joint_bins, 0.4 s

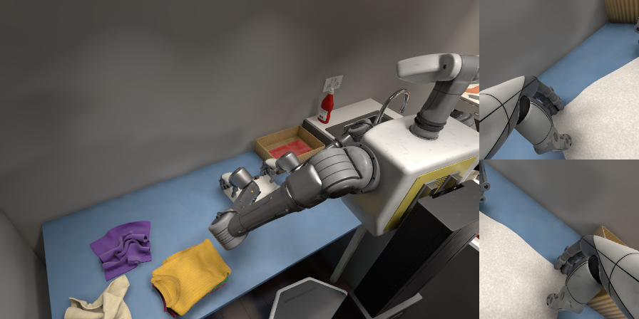R joints 56 14 -102 73 14 -56 104, 619 66 22, 3 0 -100, 99 13 3, 45, tips 14 20 134, 25 82 135, 7 82 135, -11 82 131. L joints 17 40 -51 92 2 -52 69, 599 287 23, 3 0 -100, -99 -11 -3, 45, tips 14 -20 134, 25 -82 135, 6 -82 135, -11 -82 131. Torso joints 906. Base. Camera -290 688 1081, 68 -33 -66, -40 -92 5

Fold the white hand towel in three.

127 127 128 124 128 130 128 111 128 128 128 128 128 128 128 128 128 128 128 128 128 127 128 126 128 130 128 111 128 128 128 128 128 128 128 128 128 128 128 128 128 128 128 128
